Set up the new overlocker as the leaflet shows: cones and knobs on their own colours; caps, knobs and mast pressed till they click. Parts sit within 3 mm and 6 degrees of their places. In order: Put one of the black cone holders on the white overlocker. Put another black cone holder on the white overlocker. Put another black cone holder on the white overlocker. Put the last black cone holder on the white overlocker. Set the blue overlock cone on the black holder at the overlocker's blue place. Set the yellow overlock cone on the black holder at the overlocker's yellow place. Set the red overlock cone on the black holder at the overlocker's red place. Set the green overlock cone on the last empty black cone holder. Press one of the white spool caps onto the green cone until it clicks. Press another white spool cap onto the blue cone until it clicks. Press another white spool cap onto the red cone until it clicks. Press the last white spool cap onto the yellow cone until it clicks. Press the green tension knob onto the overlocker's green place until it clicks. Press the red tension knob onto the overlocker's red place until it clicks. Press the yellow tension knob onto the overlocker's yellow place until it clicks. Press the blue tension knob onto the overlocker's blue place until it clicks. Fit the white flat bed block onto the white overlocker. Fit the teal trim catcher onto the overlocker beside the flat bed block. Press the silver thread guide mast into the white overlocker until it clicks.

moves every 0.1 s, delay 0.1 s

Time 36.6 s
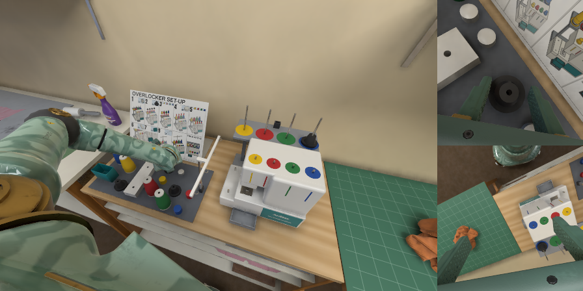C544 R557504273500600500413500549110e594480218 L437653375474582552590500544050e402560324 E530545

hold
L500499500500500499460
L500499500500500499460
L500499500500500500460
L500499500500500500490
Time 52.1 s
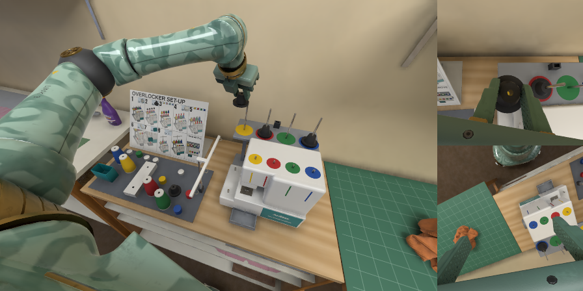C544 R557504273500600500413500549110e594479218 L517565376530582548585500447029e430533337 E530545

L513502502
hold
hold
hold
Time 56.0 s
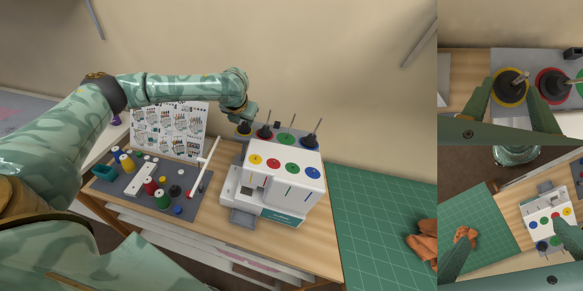C544 R558505273500600500413500549110e594480218 L518589374529582549586500450046e432546338 E530545

L453502479496488502500
L451511479496489502500
L452516480496489502500
L452519480496489502500
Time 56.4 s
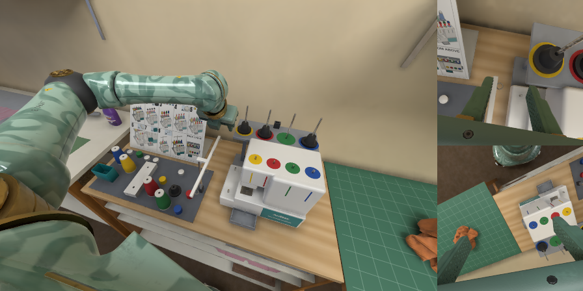C544 R558505273500600500413500549110e595480218 L498591365519586548594499465046e418543334 E530545

L453521481496488502500
L454523482495488502500
L455526482495489502500
L457528482496489501500
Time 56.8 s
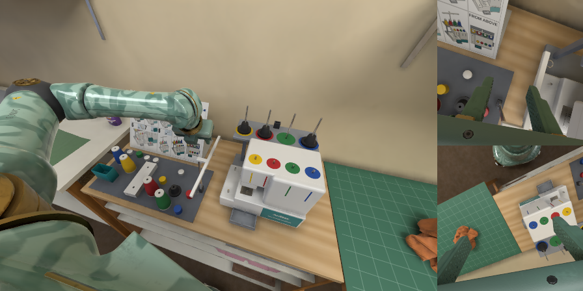C544 R558505273500600500413500549110e595480218 L478601357509589545598499482046e403545327 E530545

L459530482496489501500
L461533483496490501500
L465536484496490501500
L469539485496489500500
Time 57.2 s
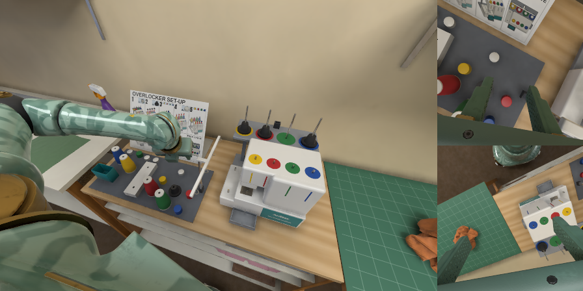C544 R558505273500600500413500549110e595480218 L461615350501591541600500498046e391547319 E530545

L475543487496488500500
L480544490496489500500
L487538493497491500500
L493529496498493500500
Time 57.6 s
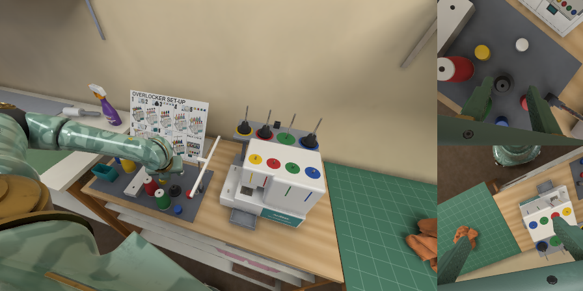C544 R558505273500600500413500549110e595480218 L451634345495594535599500515046e389551315 E530545

L498516498
hold
L500499499500500500500e502496503
Le501497502
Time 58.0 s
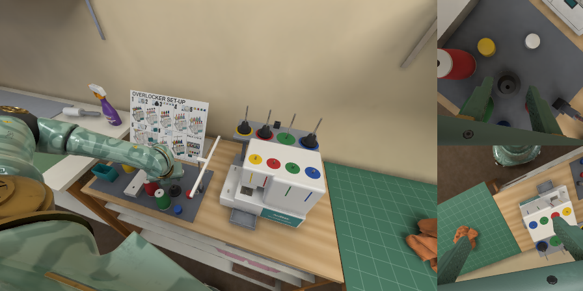C544 R558505273500600500413500549110e595480218 L450640345493594533598500519046e390554316 E530545

hold
L500500500
L500501500500500500505
L500508499
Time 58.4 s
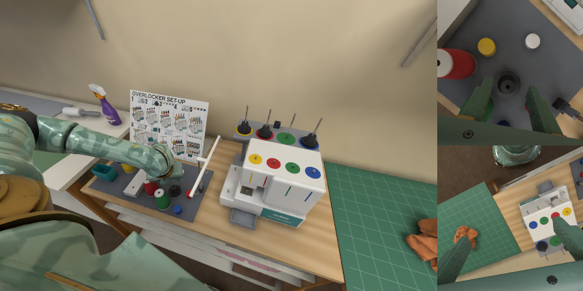C544 R557504273500600500413500549110e594480218 L450640345493594533598500519046e391553317 E530545

L500516499
L500520498
L500519499
L500517499
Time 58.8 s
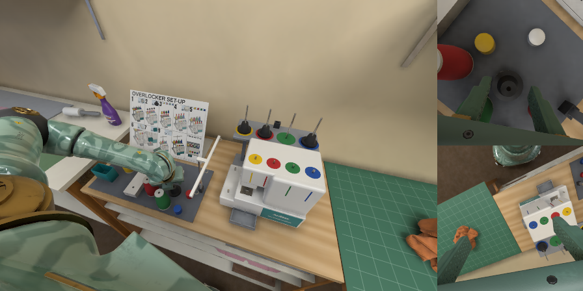C544 R557504273500600500413500549110e594479218 L450647344493594533598500520051e393555318 E530545

L500514499
L500508499
hold
hold
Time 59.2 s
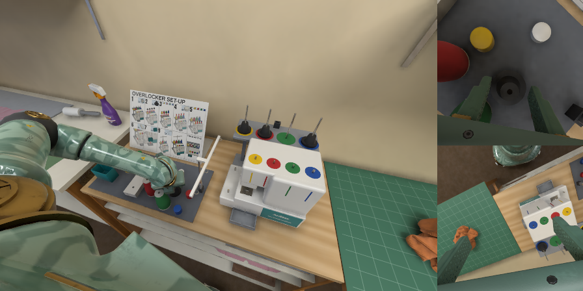C544 R557504273500600500413500549110e594480218 L450652344493594533598500519051e395558319 E530545

hold
L500499500500500500460
L500499500500500500460
L500499500500500500460
L500500499500500500490
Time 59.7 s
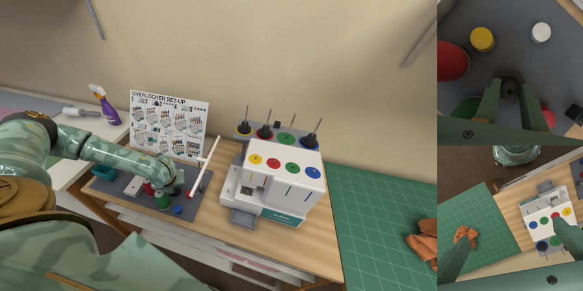C544 R557504273500600500413500549110e594480218 L450652344493594533598500519026e395558319 E530545

L500491500500501500490
L501475500500503500490
L503461500500506500500
L505451500500509500500
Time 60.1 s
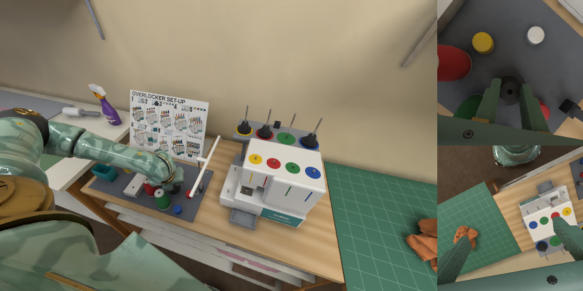C544 R557504273500600500413500549110e594480218 L450644344494594534599500516026e393556318 E530545

L508447501500511500500
L510446501500511500500
L514447502500510500500
L519448503500510500500
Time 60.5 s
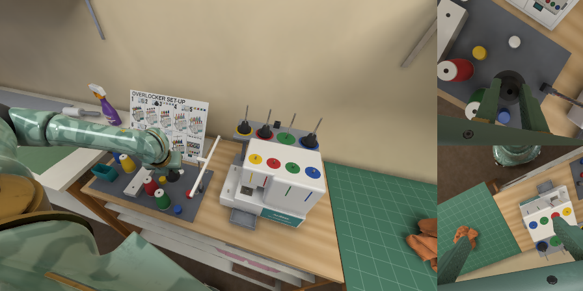C544 R557504273500600500413500549110e594480218 L454621344500594534600500500026e386548313 E530545

L525450504499510500500
L530453506499510501500e516490518
L535457507500510501500e526489524
L540461508500509500500e530488526
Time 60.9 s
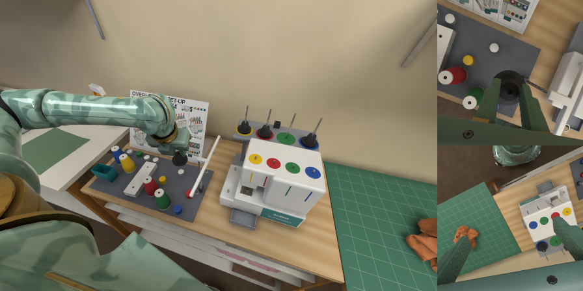C544 R557504273500600500413500549110e594479218 L465600346505594533599500485026e389543317 E530545

L543465508500509499500
L545468509500510500500
L547470509500510500500
L548472510501509499500
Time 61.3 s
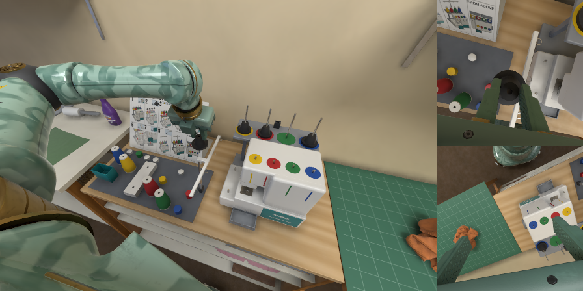C544 R557504273500600500413500549110e594479218 L484585350509594532596500471026e404538328 E530545

L549475510501510499500
L549477510500510500500
L550477510500510499500
L550478510501510499500
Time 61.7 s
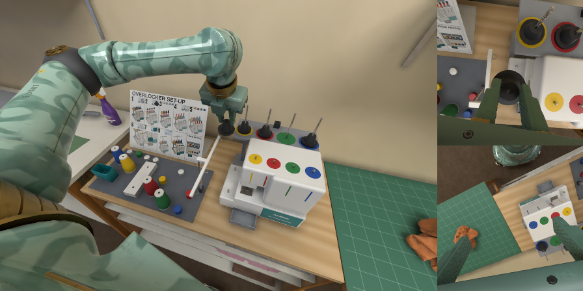C544 R557504273500600500413500549110e594479218 L506574354514594530590500457026e424533336 E530545

L550478510501510499500
L550477510501510499500
L550478510501510499500
L550478511501509499500
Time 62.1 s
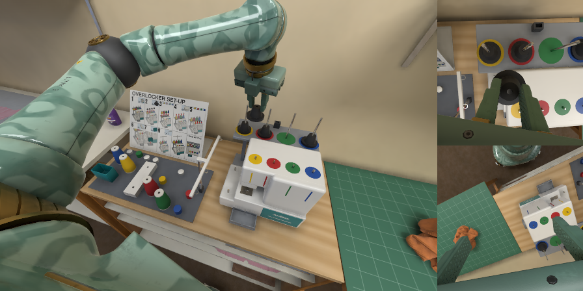C544 R557504273500600500413500549110e594479218 L528564358518594527582500443026e445529338 E530545

L549482511501509499500
L548487510501509499500
L543496509501509499500
L533505507502508499500
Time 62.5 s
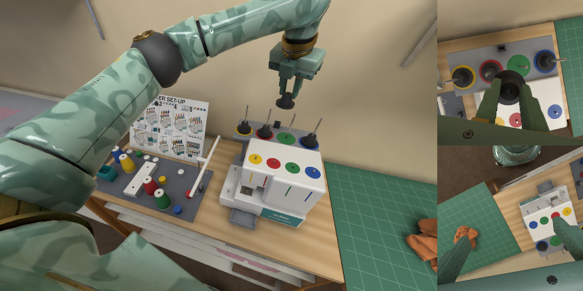C544 R557504273500600500413500549110e594479218 L550557362522595524574500432026e467526334 E530545

L522511505502506499500
L514515504501505499500
L508514503500504499500
L503507502
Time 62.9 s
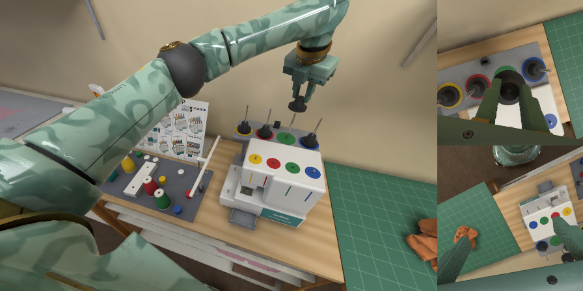C544 R557504273500600500413500549110e594479218 L559562364525594522567500426026e479530329 E530545

hold
L499500499
hold
hold
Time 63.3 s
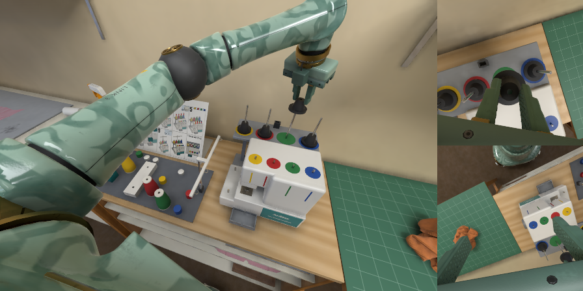C544 R557504273500600500413500549110e594479218 L559563364526594522566500425026e479531329 E530545

L499505499
L499510498
L499511498
L499508499
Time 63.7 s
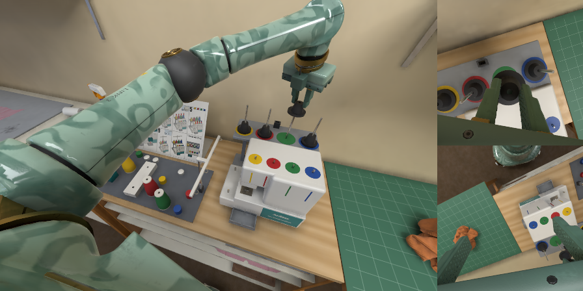C544 R557504273500600500413500549110e594479218 L559566364525594522566500425026e478532330 E530545

hold
L500501500
hold
hold
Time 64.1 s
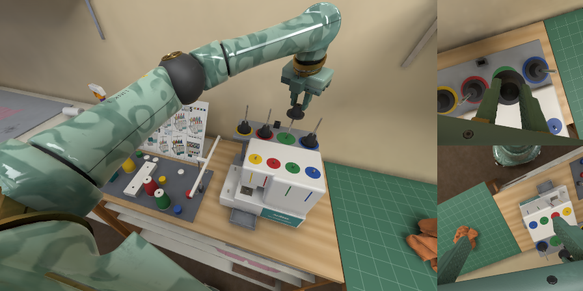C544 R557504273500600500413500549110e594479218 L559568364525594522566500425026e478534330 E530545

L499514499e496505502
L499528499
L500536499
L500538499
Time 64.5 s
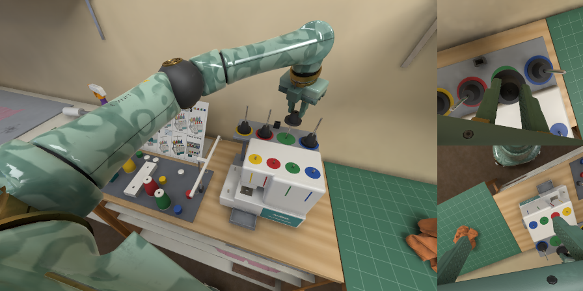C544 R557504273500600500413500549110e594480218 L559577364525594523566500425025e477537331 E530545

L499534499
L499529499
L499522499
L500514499
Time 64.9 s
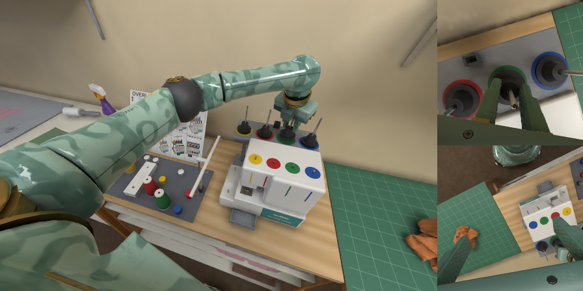C544 R558504273500600500413500549110e594480218 L559591364525594523566500425025e476545331 E530545

L500507499
hold
hold
hold
L499500499500500500521
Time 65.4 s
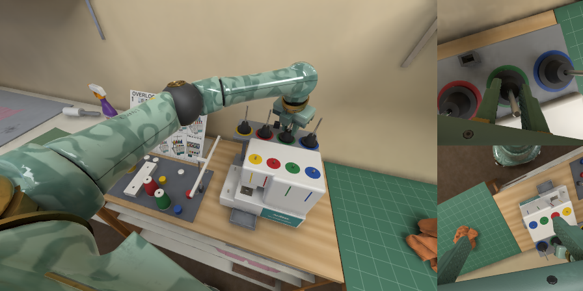C544 R557504273500600500413500549110e594480218 L559594364526594523566500425025e476548331 E530545

hold
hold
hold
L498492498
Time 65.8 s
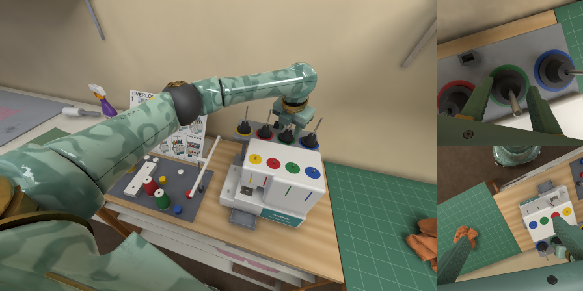C544 R558504273500600500413500549110e594480218 L559594364525594523566500425046e475548331 E530545

L495478494
L490464491
L485455489e485473507
L478455490
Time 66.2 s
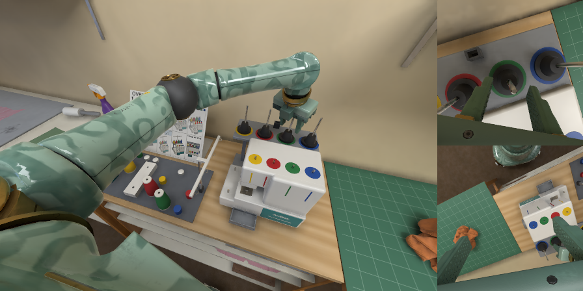C544 R557504273500600500413500549110e594480218 L557585362526594523566500425046e472543333 E530545

L467462493
L459476498500497500500
L454493503501491499500
L451507506502489498500
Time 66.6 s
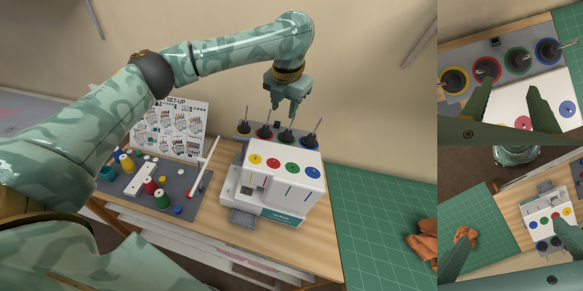C544 R557504273500600500413500549110e594480218 L544569359526594524568500426046e459534337 E530545

L450514508502490498500
L449516508502491499500
L448517508502491499500
L448518509502491499500
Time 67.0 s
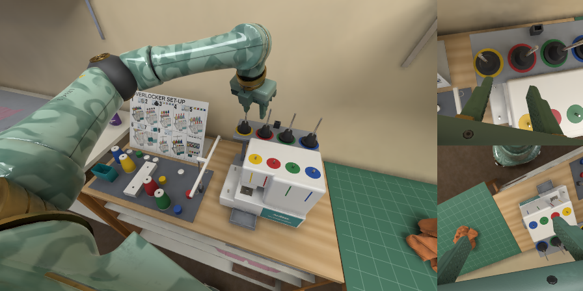C544 R557504273500600500413500549110e594480218 L522574362525592532578500438046e438537338 E530545

L449517509502491499500
L449517509502491499500
L449517508502491499500
L449517508502491499500
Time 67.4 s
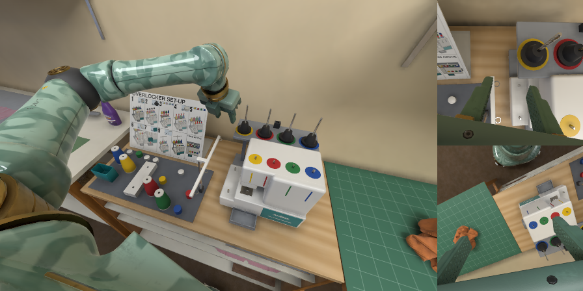C544 R557504273500600500413500549110e594480218 L500582366523590538586500449046e417542334 E530545

L449516508502491499500
L449516509502491499500
L449516508502492500500
L449517508503492500500
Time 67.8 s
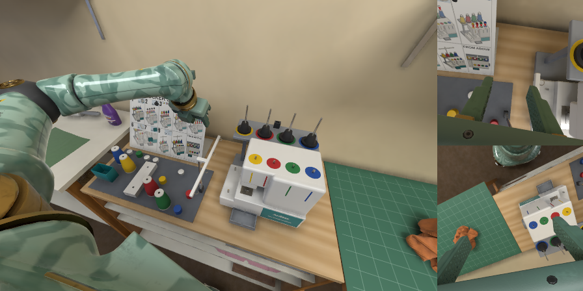C544 R557504273500600500413500549110e594480218 L478589370519588544592500461046e398545324 E530545

L449517508503491499500
L449516508503491499500
L450516508503491500500
L450516508503491500500
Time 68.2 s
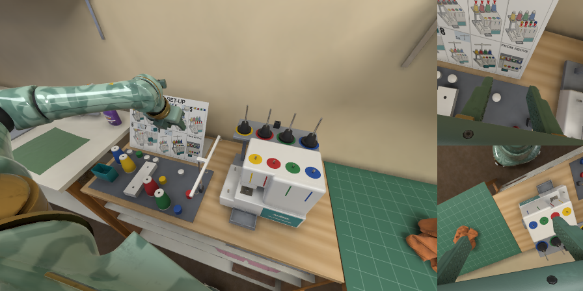C544 R557504273500600500413500549110e594480218 L455597374514586550596500473046e384543312 E530545

L449516509503492499500
L449516508503492499500
L449516508503491500500
L449516508503491500500
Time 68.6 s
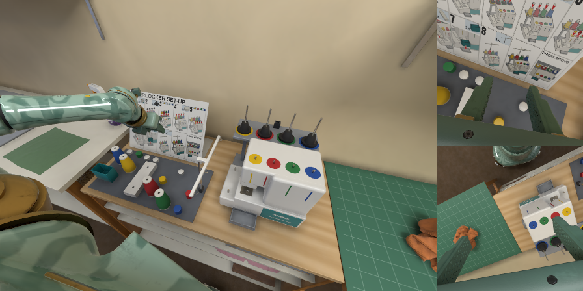C544 R557504273500600500413500549110e594480218 L433604378508583555599500486046e376540301 E530545

L449516508503491500500e492497486
L449516508503491500500e493500487
L449516508503491500500
L449516507503491501500
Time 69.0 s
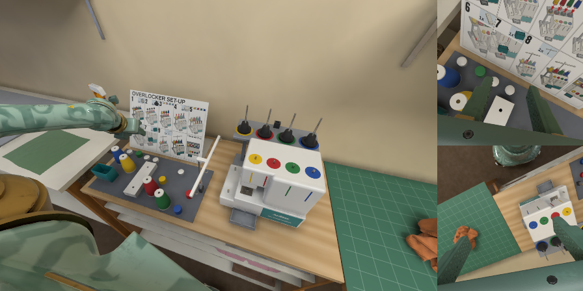C544 R557504273500600500413500549110e594480218 L410612382500581559600500500046e373538294 E530545

L448516507503491501500
L451516508503491500500
L456517507503491501500
L464518505503493501500
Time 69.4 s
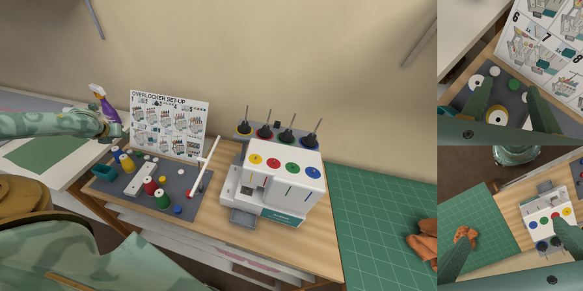C544 R557504273500600500413500549110e594480218 L388619386492578562599500513046e372538293 E530545

L475520504
L487517502500499500500
L495508500
hold
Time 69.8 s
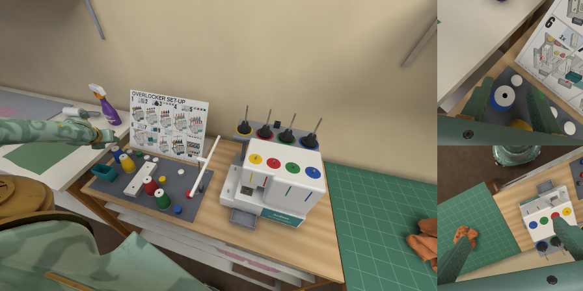C544 R557504273500600500413500549110e594479218 L376627388488577563598500519046e374540297 E530545

hold
hold
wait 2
L501499501
hold
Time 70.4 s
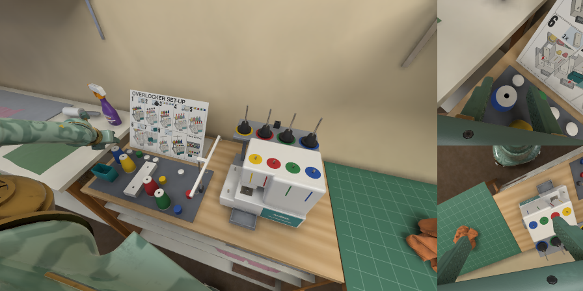C544 R557504273500600500413500549110e594479218 L376628388487577563598500520046e374540297 E530545

hold
hold
L500511499500500500514
L500521499
L500523500
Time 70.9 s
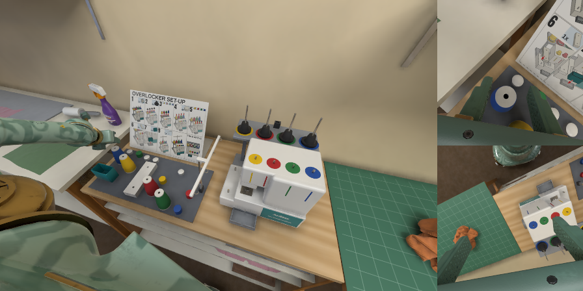C544 R557504273500600500413500549110e594479218 L376630388487577563598500520060e375541298 E530545

L500521500
L500520499
L500517499
L501509499
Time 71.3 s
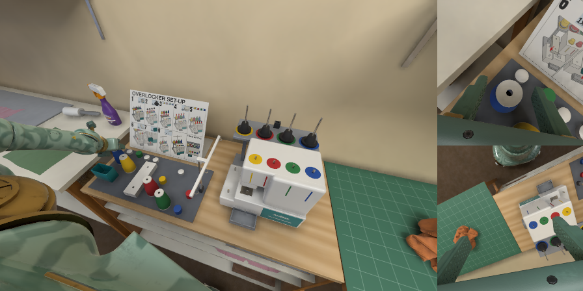C544 R557504273500600500413500549110e594479218 L376640388488577563598500520060e378545303 E530545

hold
L500500499
hold
L500499500500500500460
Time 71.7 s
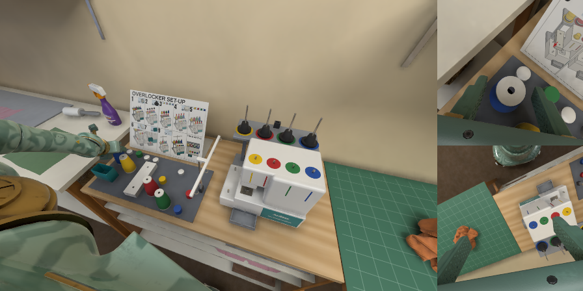C544 R557504273500600500413500549110e594479218 L376642388487577563598500520060e379547304 E530545

L500499500500500500460
L500499500500500500460
L500500499500500500490
L500497500500500500490
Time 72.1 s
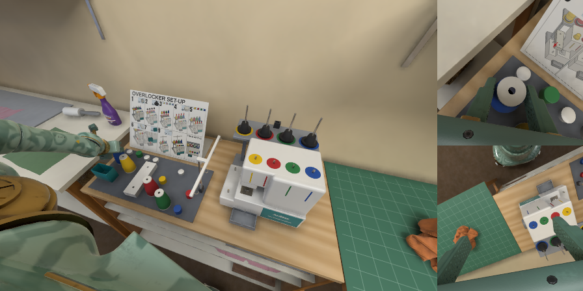C544 R557504273500600500413500549110e594479218 L376642388487577563598500520039e379547304 E530545

L502484499500501500490
L506469499500503500500
L514458498500505500500
L522454497500506500500e486485476
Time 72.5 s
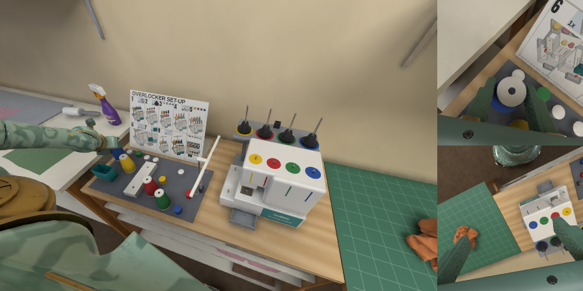C544 R557504273500600500413500549110e594479218 L378633387489577563599500517039e376543300 E530545

L531455497500507500500
L538459497500508499500
L542464495500508499500
L545468494500507500500
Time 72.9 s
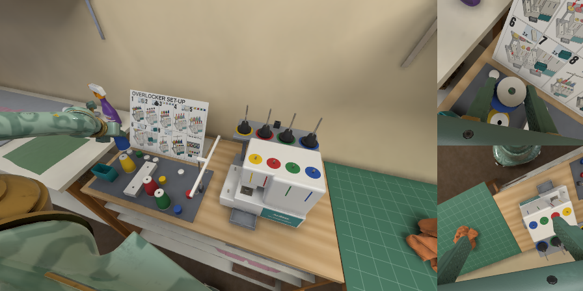C544 R557504273500600500413500549110e594479218 L392614386496577564600500506039e372538292 E530545

L548471494500507500500
L549473495500507500500
L550475494500507499500
L550476494500507499500
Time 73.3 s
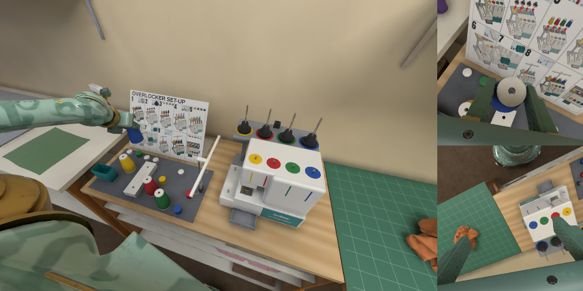C544 R557504273500600500413500549110e594479218 L413602383502577564600501496039e372536291 E530545

L550476494500507500500
L550476494500507500500
L550476493500507500500
L549475493500507500500
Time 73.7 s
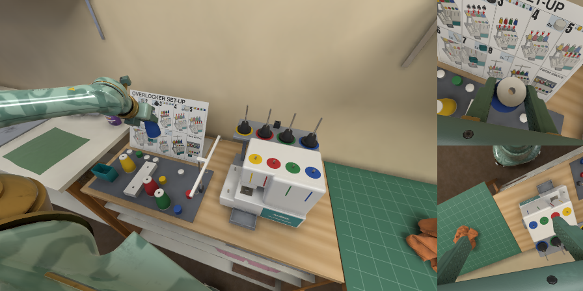C544 R557504273500600500413500549110e594479218 L434591380509577563599500485039e374538297 E530545

L549475494500507500500
L549475494501507499500
L549475493501507499500e522503529
L549475493500507500500
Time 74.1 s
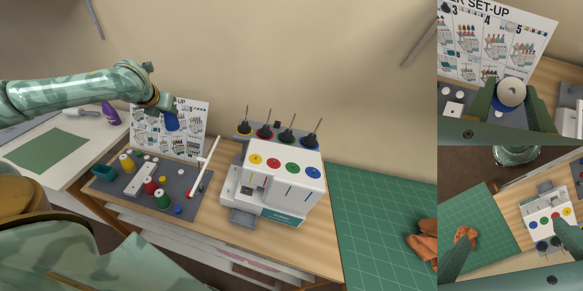C544 R557504273500600500413500549110e594479218 L456581377516577562597500475039e381541308 E530545

L549474493500507500500
L549476493500507500500
L549475493500508500500
L549475493500508499500
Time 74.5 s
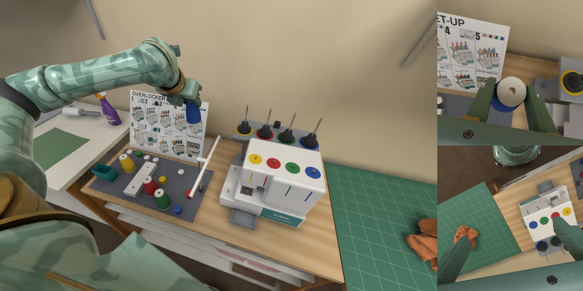C544 R557504273500600500413500549110e594479218 L478570374523577560593501464039e394541321 E530545

L549475493500507499500
L549475493500507500500
L549475493501507500500
L549476492501507499500
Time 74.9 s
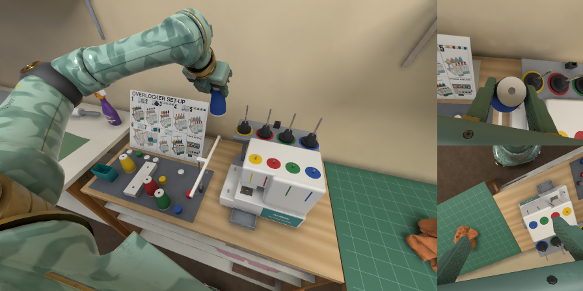C544 R557504273500600500413500549110e594479218 L500559371529577557589500454039e412538332 E530545

L549476492500507499500
L550477492500507500500
L550478492501506500500e546484505
L550478493501506499500e544482501
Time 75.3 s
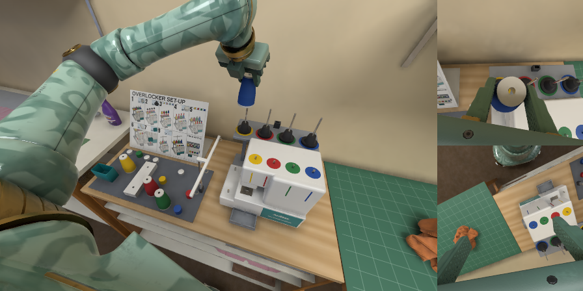C544 R557504273500600500413500549110e594479218 L522549367535577553584500445039e432532337 E530545

L550479493501506499500e544485498
L550480492501505499500e547490496
L551483492500505499500e549493493
L552487493500505499500e548493489
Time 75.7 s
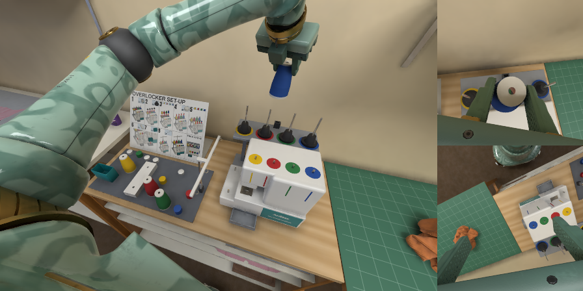C544 R557504273500600500413500549110e594479218 L544540364539577550579500438039e453525337 E530545

L553491493501505499500
L552499491501506499500
L546513492501507499500
L539523495501506499500
